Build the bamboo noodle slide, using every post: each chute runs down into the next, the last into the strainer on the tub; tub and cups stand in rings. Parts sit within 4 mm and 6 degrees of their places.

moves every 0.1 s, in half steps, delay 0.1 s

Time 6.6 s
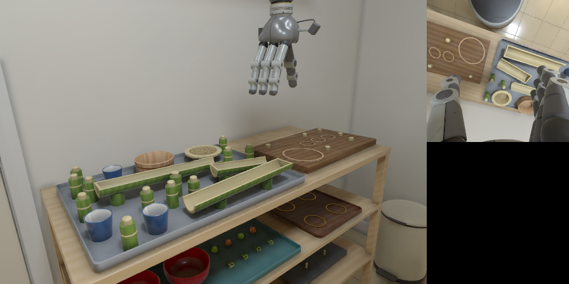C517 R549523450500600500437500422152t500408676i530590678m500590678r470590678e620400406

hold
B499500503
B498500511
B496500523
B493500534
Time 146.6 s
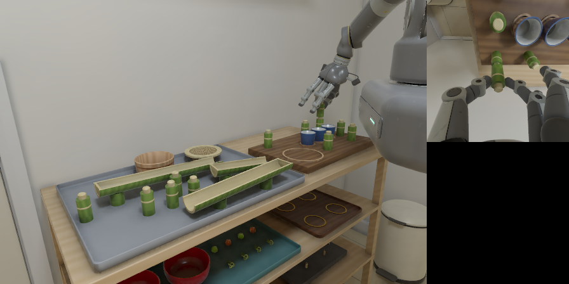C517 R616556546474593525419493441024t500475675i530595676m500523678r470595676e626459436

R502508499
R500508500
R498508501
R499508498
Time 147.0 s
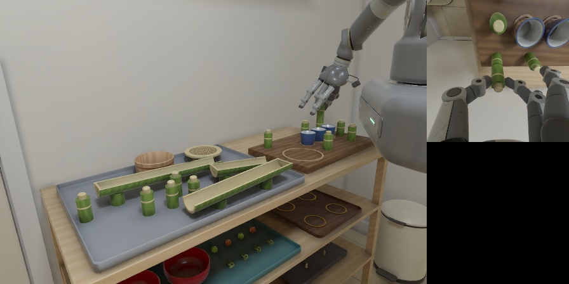C517 R616558546474593525419493441024t500475675i530595676m500523678r470595676e626460436

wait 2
R500502500
hold
Rt500508498m500487496
Rt500503499m500496499
Rt500499500m500501500
Rt500498500m500502500
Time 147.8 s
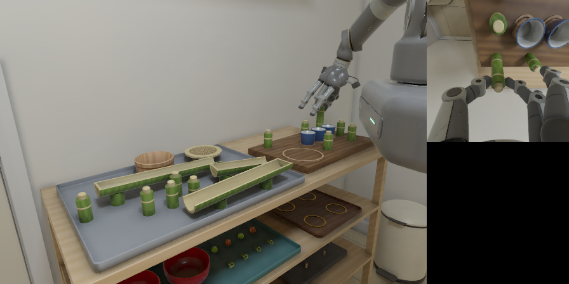C517 R617558546474593525419493441025t500475676i530595676m500524678r470595676e626460436

Rt500497500m500503500
Rt500496500m500504500
Rt500494500i500514493m500505500r500514493
Ri500520489r500520489
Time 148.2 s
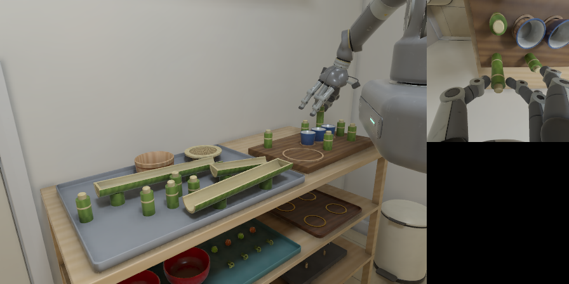C517 R617559546474593525419493441034t500470676i530598675m500529678r470598675e627460436

Ri500520488r500520488
Rt500498500i500515489r500516489
Ri500510492r500511492
Ri500507494r500507494
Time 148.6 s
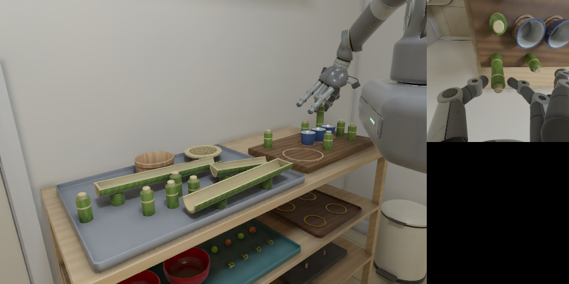C517 R617559546474593525419493441040t500467676i530620661m500531678r470621660e627460436

hold
Rr500502498
Rr500503497
R500494500i500501499
R499470498
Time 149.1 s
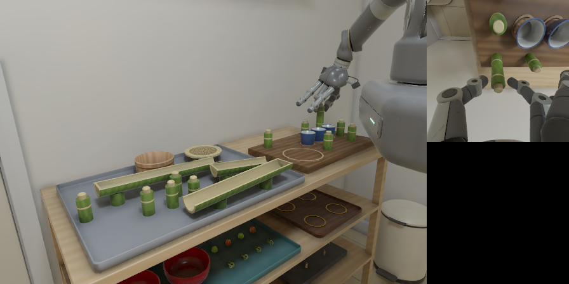C517 R617558546474593525419493441040t500467676i530624657m500531678r470622659e626460436

R496442495500498500500t500498500m500502500
R483422483499496498500
R464422465499496498500
R443444446499494498500r500504496
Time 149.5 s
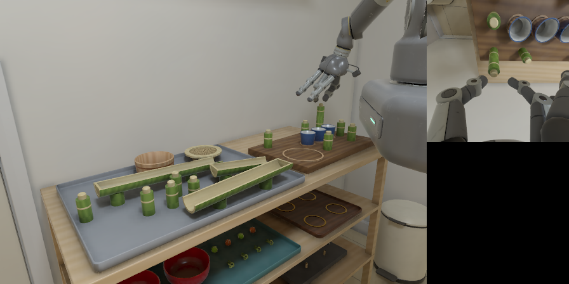C517 R613543542474594524421494440043t500465676i530625657m500532678r470622659e625447431

R431472430497492500500
R426492427497490500500
R425498425497490500500
R425500425496490498500
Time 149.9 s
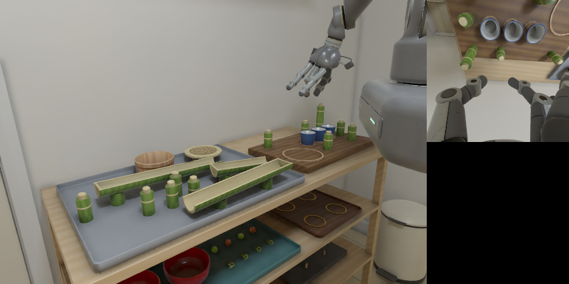C517 R596540526474594522425494435044t500465676i530625657m500532678r470622659e622432422

R423500424496490498500
R422500425497490500500
R425500425497492500500
R425498425497490500500
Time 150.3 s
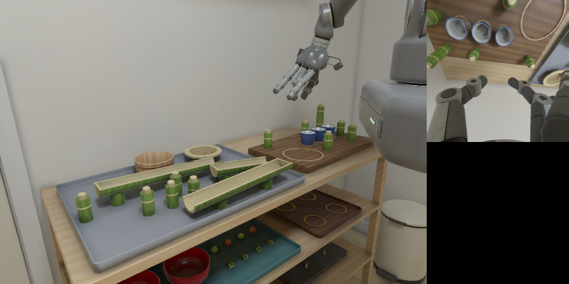C517 R580540509474595519429494430044t500465676i530625657m500532678r470622659e616421415

R423498426496490498500
R423500426497490497500
R423500426499490498500
R423500424497490500500
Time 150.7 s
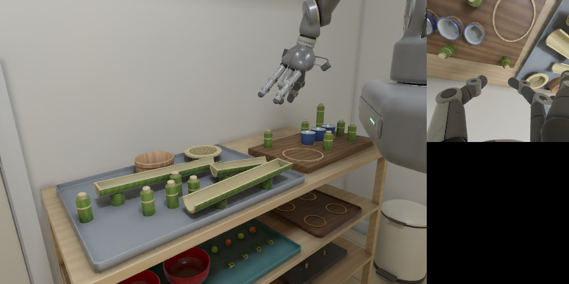C517 R562540493474595516435495425044t500465676i530625657m500532678r470622659e609414409

R423500424497490500500
R425500425499492498500
R425498425497492497500
R423498426496490498500
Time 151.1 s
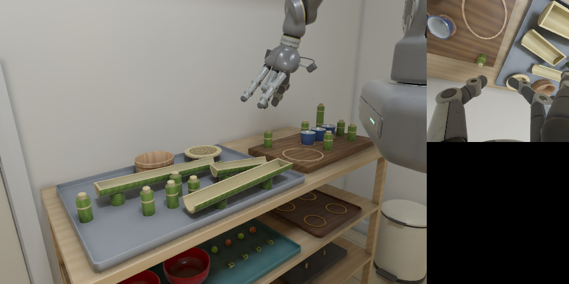C517 R545540476474596513439495421044t500465676i530625657m500532678r470622659e601408403

R423500426497490500500
R425500425499490498500
R423500424499490498500
R422500425499490498500
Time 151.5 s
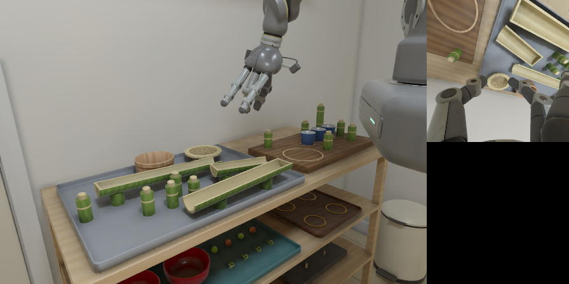C517 R531540461475596511445495417044t500465676i530625657m500532678r470622659e594405399

R423500426499490498500
R425498425499490498500
R425500425497490500500
R423500426497490500500
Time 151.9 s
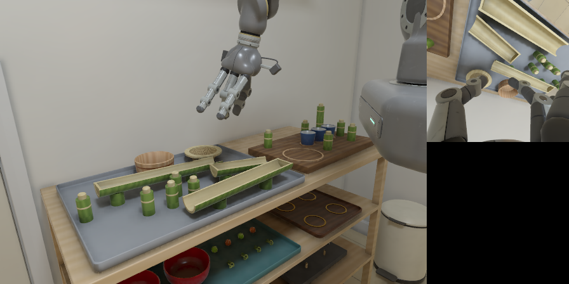C517 R511540442475597508452495413044t500465676i530625657m500532678r470622659e583402394

R423500426499490498500
R423500424499492498500
R425500425499492498500
R424500428499490498500
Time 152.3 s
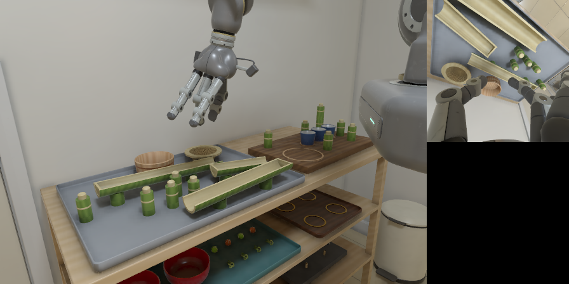C517 R494540425477597505457495410044t500465676i530625657m500532678r470622659e572402390

R423500426499490498500
R423498424499490498500
R423500424499490498500
R423506426499490498500
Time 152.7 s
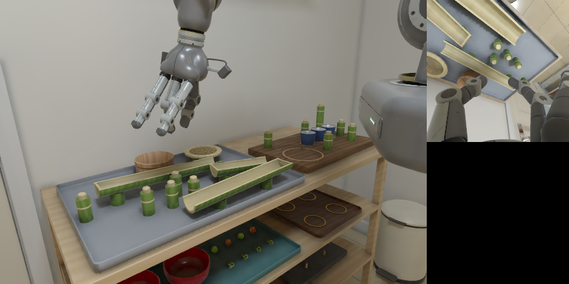C517 R477540409478597503464495407044t500465676i530625657m500532678r470622659e562404388

R427514431499492498500
R443538443500494500500
R459562459500494500500
R479576479
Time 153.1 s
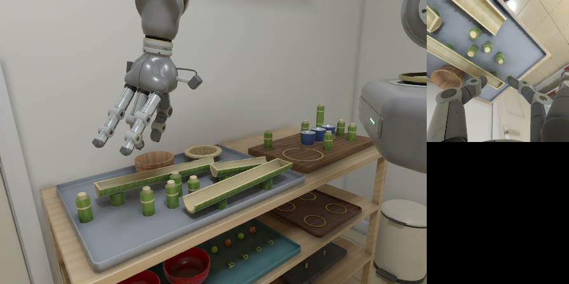C517 R464548396479598501469495405044t500465676i530625657m500533678r470622659e548410389

R492582494
R500572500500500503500
R501556502
R504532502
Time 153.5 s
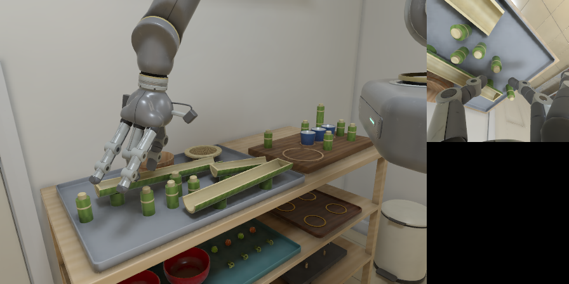C517 R463564395479598501469494405044t500465676i530625657m500533678r470622659e538418391

hold
hold
hold
hold
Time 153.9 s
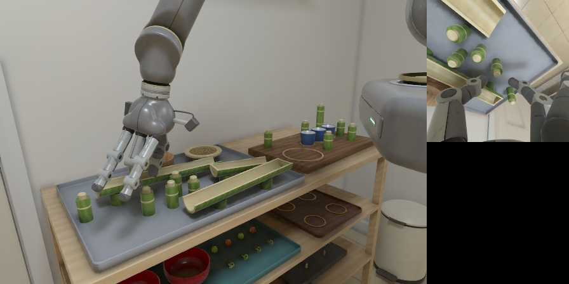C517 R463565395479598501470494405044t500465676i530625657m500533678r470622659e537418391

hold
R500524500
R500548500
R497554500
R497546500
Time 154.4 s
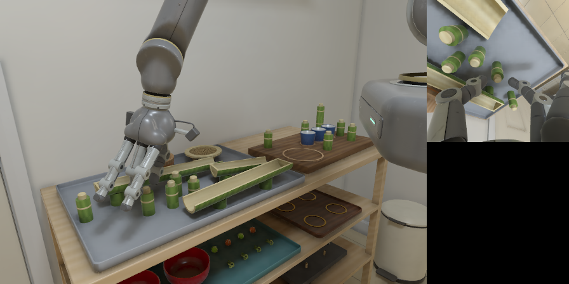C517 R463573395479598501469494405044t500465676i530625657m500533678r470622659e532423392

R502526499
hold
hold
Rt500504500m500496500r500503498
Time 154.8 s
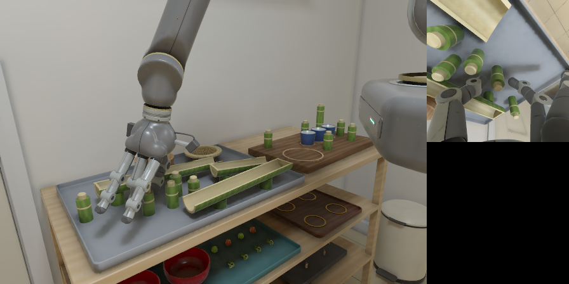C517 R463577395478598501470494405044t500465676i530625657m500533678r470622659e529425392

Rt500512500m500488500
Rt500502500m500499500
R500500500t500504499i500498502m500494498r500499501
Rt500503500i500500501m500497500r500501499
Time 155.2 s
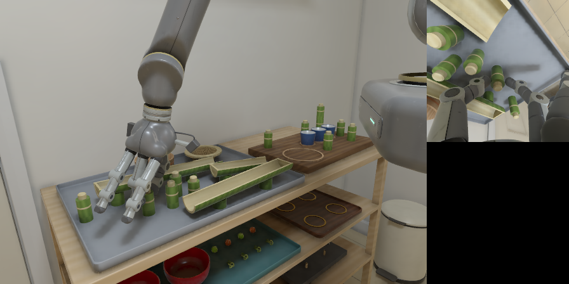C517 R463577395478598501470494405032t500471676i530624657m500526678r470624657e529425392

Rt500505500
Rm500497501r500501499
Rt500501499m500497499
Rt500505498i500498502m500490496r500495505
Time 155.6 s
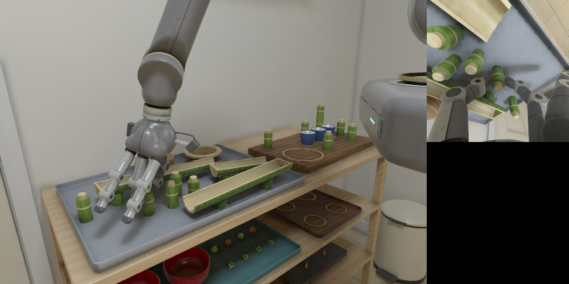C517 R463577395478598501470494405027t500474676i530623658m500524678r470625657e529425392

Rt500509497i500494505m500484494r500493506
Rt500511496i500491508m500484494r500493506
Ri500491507m500484495r500492506
Rt500511497i500492506r500492506
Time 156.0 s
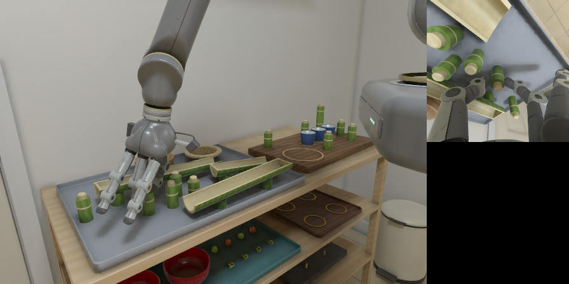C517 R463577395479598501470494405024t500474675i530615665m500522677r470617664e529425392

Ri500494504r500492506
Rr500492505
R500496500m500484494r500492505
R500470500i500502498r500493504
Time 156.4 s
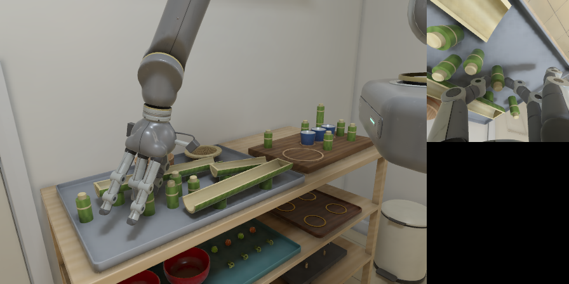C517 R463577395479598501470494405024t500475675i530605672m500522677r470606671e529424392

R501440502r500493504
R508416506
R517404514
R535410528499504498500r500497501
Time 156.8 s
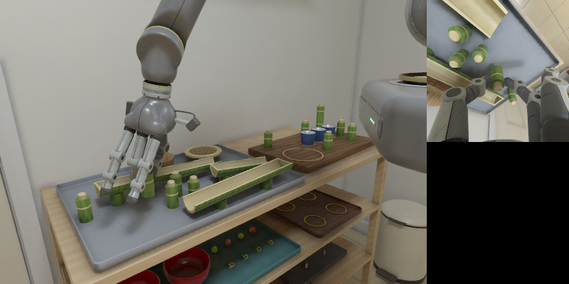C517 R465560396478598502470495405024t500475675i530602674m500522677r470600674e542415391

R554426541499506498500
R568452555500508500500r500497501
R578474562500510500500r500497501
R583490566499508498500
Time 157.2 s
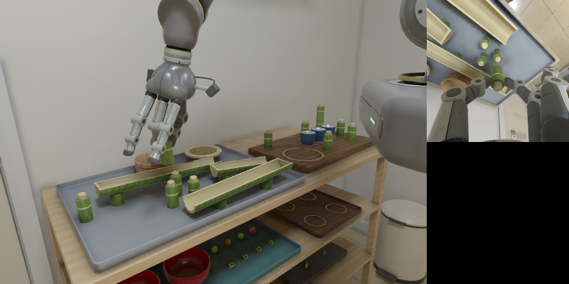C517 R479548407478598503464495407024t500475675i530602674m500522677r470596676e558406391

R585498567499508498500
R583500566499510498500
R585500567500510500500
R583500566500510500500
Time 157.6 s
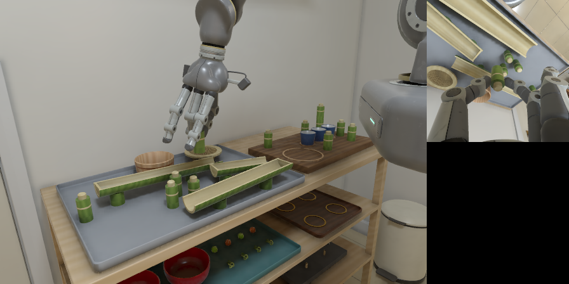C517 R498547422478598504458494410024t500475675i530602674m500522677r470595676e571404394

R583500566499510498500
R585500567500508500500
R583500566502508499500
R585500564502510499500
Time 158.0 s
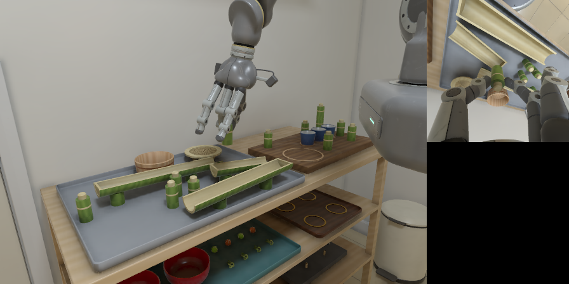C517 R517547437479598505452494413024t500475675i530602674m500522677r470595676e582404397

R583500566500510500500
R583500566499510498500
R583500566500510497500
R583500566502508499500
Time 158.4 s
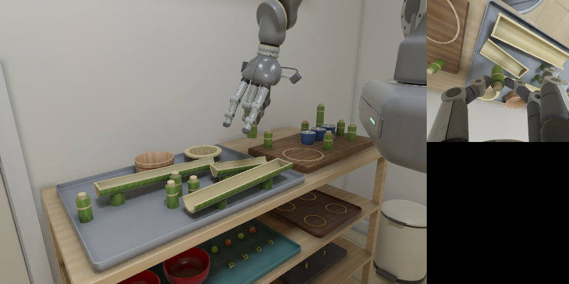C517 R535548452480598507445494416024t500475675i530602674m500522677r470595676e593405399

R583500566500508500500
R585500567500510500500
R583500566502510499500
R582500564502510499500
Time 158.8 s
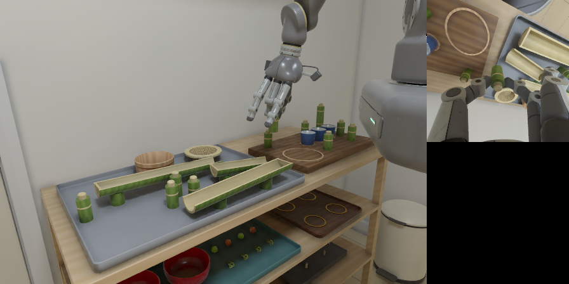C517 R554547467480598508440494420024t500475675i530602674m500522677r470595676e603408403

R585500564502510499500
R585500567500510500500
R583500566500510500500
R583500566502508499500
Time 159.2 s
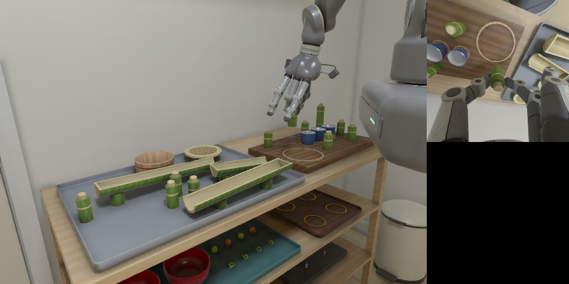C517 R573548481480598509434494425024t500475675i530602674m500522677r470595676e612413407

R583500566502508499500
R583500566502510499500
R583500566502510499500
R583498566500510500500
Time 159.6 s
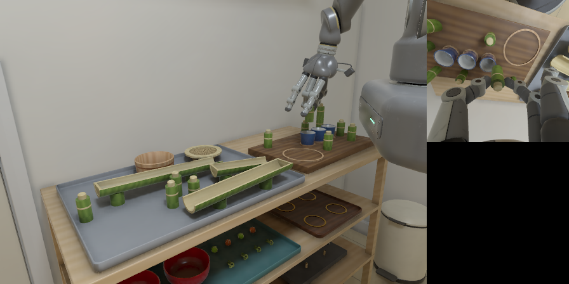C517 R591548496481598511429494429024t500475675i530602674m500522677r470595676e619419412

R583500566500510500500
R585500567502510499500
R583500566502508499500
R582500564502508499500
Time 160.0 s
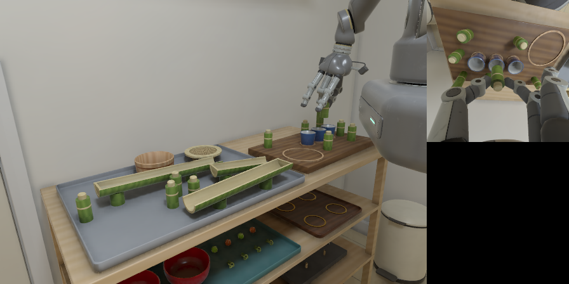C517 R610547511482598512425494434024t500475675i530602674m500522677r470595676e626429418

R582504564502510499500
R575508559502510499500
R563514551503508500500
R546522537
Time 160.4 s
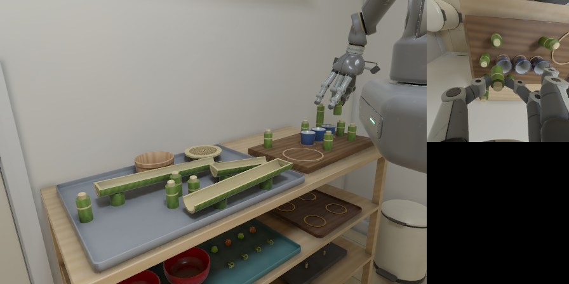C517 R625549523483598513421494439024t500475675i530602674m500522677r470595676e629438423

R531528523502504499500
R515518511
R503506503
hold
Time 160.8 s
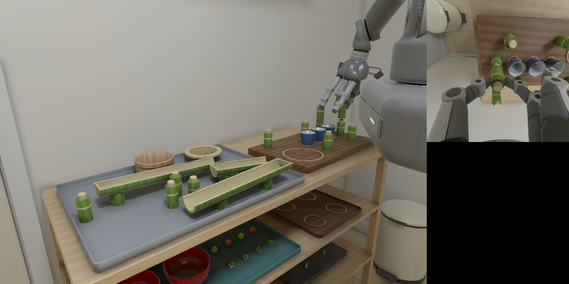C517 R631553527483598514420494441024t500475675i530602674m500522677r470595676e631446428

hold
hold
R500502500
R499506498502500499500
R499510498
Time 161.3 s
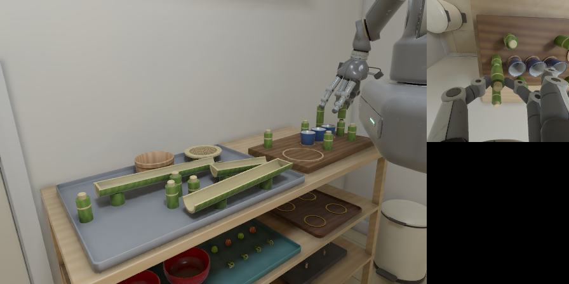C517 R631554527484598514420495441024t500475675i530602674m500522677r470595676e631446428

R500508500
R500508500
R500510500
R499510498
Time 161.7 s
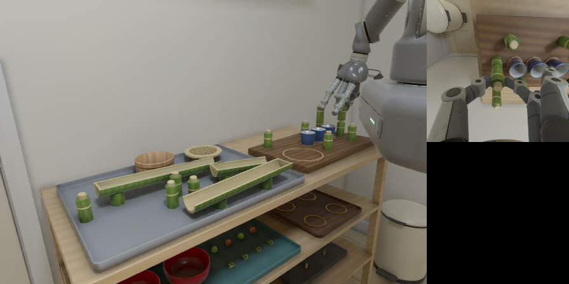C517 R631556527484598514420495441024t500475675i530602674m500522677r470595676e631447428

R500508500
R500508500
R500508500
hold
